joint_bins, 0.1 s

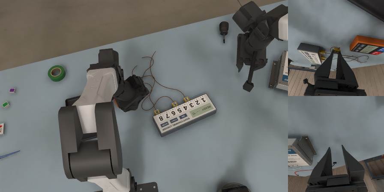R joints 25 15 100 50 101 40, 391 -150 911, 30 -7 -95, 27 96 1, 34. L joints 4 -2 126 45 62 -67, 337 237 891, 14 -48 -86, 96 29 0, 15. Camera -81 196 1670, 50 0 -87, -14 -99 -8

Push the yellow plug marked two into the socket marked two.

128 128 128 128 128 128 116 131 126 127 128 130 133 16
